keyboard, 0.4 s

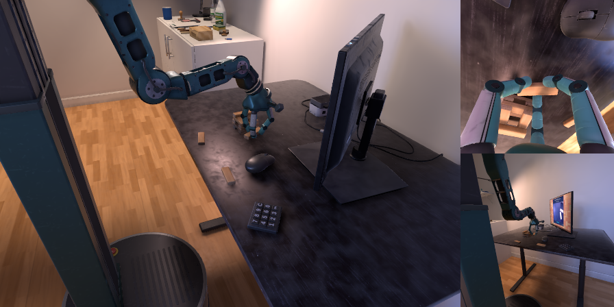R 88 493 893, 0 100 1, -97 0 -25, 28, tips 0 -20 151, 18 10 151, -23 13 152. Base. Camera 1282, 0 55 84, 100 0 0

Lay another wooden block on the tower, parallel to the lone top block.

> a11 r42 w59 e15 x15 index 0 1 0
